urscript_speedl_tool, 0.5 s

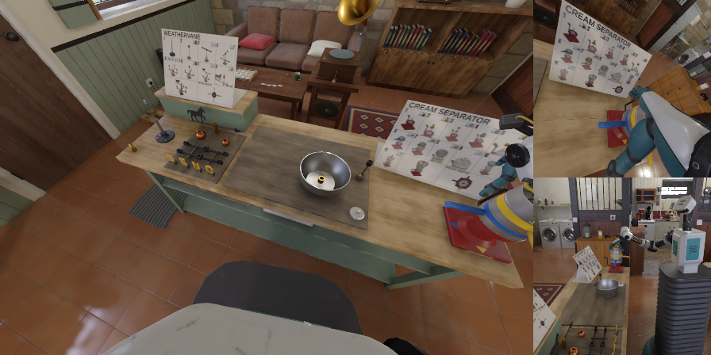R 588 399 281, -5 100 -3, 79 6 61, 96, tips 15 -37 106, 21 129 107, 4 130 108, -12 130 104, -31 125 83. Base. Camera 678, -1 80 60, 100 1 0

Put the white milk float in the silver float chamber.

speedl(in_tool([0.013, -0.010, 0.012, 0.00, 0.00, -0.01]), a=5)
rq_move(0)
set_thumb([0.000, 0.000, 0.000])
set_index([0.000, 0.000, 0.000])
set_middle([0.000, 0.000, 0.000])
set_ring([0.000, 0.000, 0.000])
set_little([0.000, 0.000, 0.000])
set_base([0.000, 0.000, 0.000])
